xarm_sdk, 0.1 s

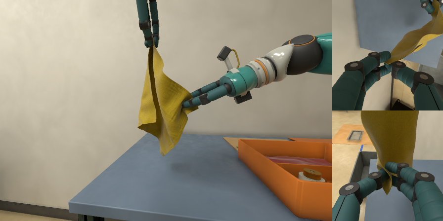R 511 1 240, 10 91 -41, 99 -5 13, 0, tips 0 -5 145, 12 4 146, -12 4 146. L 537 103 411, 54 -1 -84, -84 2 -54, 0, tips 0 4 145, 12 -3 148, -12 -1 146. Base. Head 8 4. Camera 199 13 244, 99 14 -7, 14 -99 0
right.set_servo_cartesian([510.7, 0.8, 239.7, 162.0, -64.6, 103.3])
right.set_gripper_position(0)
right.move_thumb(0.0, -5.1, 144.5)
right.move_index(11.5, 4.2, 145.8)
right.move_middle(-11.5, 4.2, 145.7)
left.set_servo_cartesian([537.4, 102.5, 410.5, -147.4, 0.0, -91.4])
left.set_gripper_position(0)
left.move_thumb(0.0, 3.5, 145.0)
left.move_index(11.5, -3.0, 148.0)
left.move_middle(-11.5, -0.5, 145.7)
base.move(0.0, 0.0, 0.0)
head.move(8.0, 4.1)

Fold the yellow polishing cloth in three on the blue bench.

right.set_servo_cartesian([513.3, -16.0, 250.0, 161.7, -57.8, 102.2])
right.move_thumb(0.0, 8.6, 137.3)
right.move_index(11.5, -6.6, 140.7)
right.move_middle(-11.5, -6.7, 140.7)
left.set_servo_cartesian([538.4, 103.5, 403.7, -147.9, -0.2, -91.5])
left.move_thumb(0.0, -12.9, 135.4)
left.move_index(11.5, 13.6, 139.4)
left.move_middle(-11.5, 11.5, 139.6)
base.move(0.1, -0.1, 0.0)
